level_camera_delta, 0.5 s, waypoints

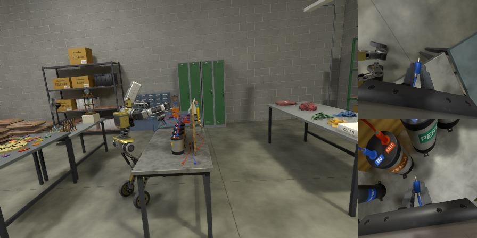R -211 580 2466, 45 87 -19, -57 12 -81, 15. L -464 561 2783, -8 98 20, 72 -8 68, 15. Base. Camera 1500, -2 21 98, 100 7 0

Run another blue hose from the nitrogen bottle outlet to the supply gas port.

R520430590516481494485 L630490470475488466485 B500500500
